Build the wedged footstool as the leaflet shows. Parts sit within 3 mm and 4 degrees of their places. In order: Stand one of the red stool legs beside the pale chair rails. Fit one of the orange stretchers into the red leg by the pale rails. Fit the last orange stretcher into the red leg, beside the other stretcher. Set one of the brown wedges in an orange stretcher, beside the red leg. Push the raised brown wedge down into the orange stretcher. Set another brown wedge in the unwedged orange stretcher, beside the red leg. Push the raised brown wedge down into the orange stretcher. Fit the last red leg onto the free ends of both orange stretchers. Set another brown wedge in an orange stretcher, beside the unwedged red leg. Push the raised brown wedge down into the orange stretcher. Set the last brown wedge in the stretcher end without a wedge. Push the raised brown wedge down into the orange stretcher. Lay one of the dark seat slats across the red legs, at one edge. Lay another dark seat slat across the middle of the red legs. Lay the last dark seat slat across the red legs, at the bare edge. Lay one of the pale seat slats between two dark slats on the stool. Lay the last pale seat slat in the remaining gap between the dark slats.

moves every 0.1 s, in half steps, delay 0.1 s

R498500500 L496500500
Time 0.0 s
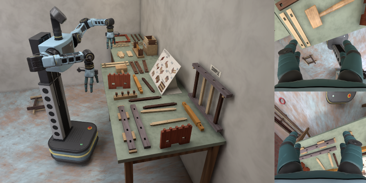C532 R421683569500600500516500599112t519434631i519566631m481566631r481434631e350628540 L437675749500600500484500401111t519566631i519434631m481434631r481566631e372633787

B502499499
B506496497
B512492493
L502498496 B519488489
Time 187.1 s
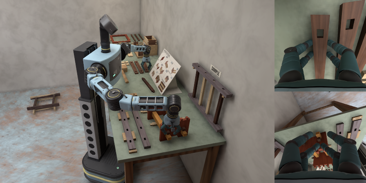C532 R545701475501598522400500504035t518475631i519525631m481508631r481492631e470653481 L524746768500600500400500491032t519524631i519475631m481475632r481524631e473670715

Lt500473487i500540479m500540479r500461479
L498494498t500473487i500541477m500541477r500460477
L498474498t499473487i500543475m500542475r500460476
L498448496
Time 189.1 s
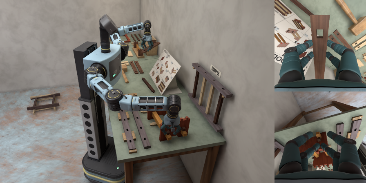C532 R545701475501598522400500504035t518475631i519525631m481508631r481492631e470654482 L523670714500600501422499563029t519521630i519476630m481476631r481521630e449636713

L508456333496570500500e557504516
L510474331498570500500e579508518
L514488329498570500500
L518494326498572500500
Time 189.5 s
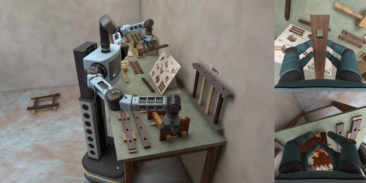C532 R545701475501598522400500504035t518475631i519525631m481508631r481492631e470654482 L525665688500600501450499587029t519521630i519476630m481476631r481521630e459636716

L522498326498572500500
L524498332496570500500
L519500366496554500500
L513500405496538500500
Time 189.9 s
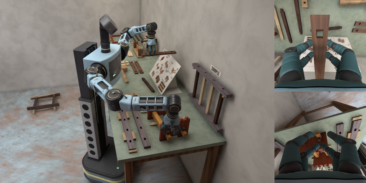C532 R545701475501598522400500504035t518475631i519525631m481508631r481492631e470654482 L529665661500600502486498599029t519521630i519476630m481476631r481521630e484640716

L508498437496524500500t500474488i500543474
L505498454496518498500
L505500462496516498500
L507500463498516498500e553518478
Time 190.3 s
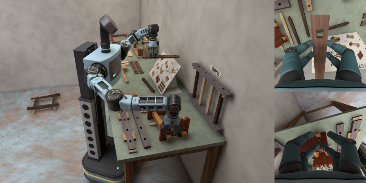C532 R545701475501598522400500504035t518475631i519525631m481508631r481492631e470654481 L530665654500600500496500600029t519521630i519476630m481476631r481522630e496644713

L507498463500514500500
L507498463500514500500
Re504500500 L505498464500514498500e537492479
L512498443500524498500e554488466
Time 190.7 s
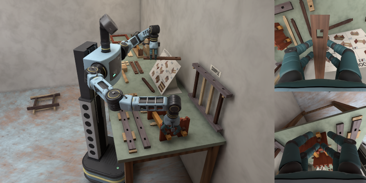C532 R545701475501598522400500504035t518475631i519525631m481508631r481492631e470653481 L532665648500600500504500600029t519521630i519476630m481476631r481522630e503646710

L523498406500538498500e588482438
L535502371500554500500e612474410
L545510346500562500500e613460394
L551520338500566498500e602456383
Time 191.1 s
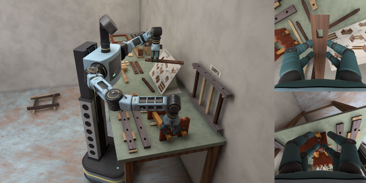C532 R545701475501598522400500504035t518475631i519525631m481508631r481492631e470654481 L537665632499600500527500596029t519521630i519476630m481476631r481522630e518642698

L551532338498564498500e590464375
L551542342498564496500
L551554346498562496500
L554564350498562496500
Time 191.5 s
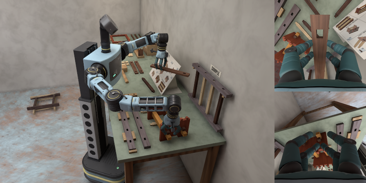C532 R545701475501598522400500504035t518475631i519525631m481508631r481492631e470654481 L545671607499600501558500582029t519521630i519476630m481476631r481522630e531638679

L556572354496560498500
L556580356496560498500
L556584358496558498500
L556586362496556498500
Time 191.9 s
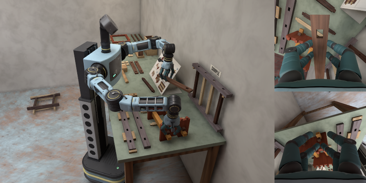C532 R545701475501598522400500504035t518475631i519525631m481508631r481492631e470654481 L555683585499600501580500559029t519521630i519476630m481476631r481522630e538641658

L555588366496554498500
L546588384496548498500
L534586411496538496500
L522580444496524496500
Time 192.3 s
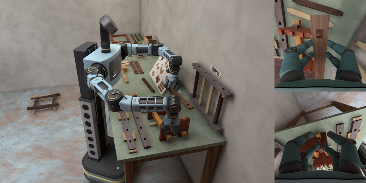C532 R545701475501598522400500504035t518475631i519525631m481508631r481492631e470654481 L563696566499600501593500536029t519521630i519476630m481476631r481522630e538646638

L510570471496514498500
L503552490t500474489i499543473m499543474r499460476
L500532498
hold
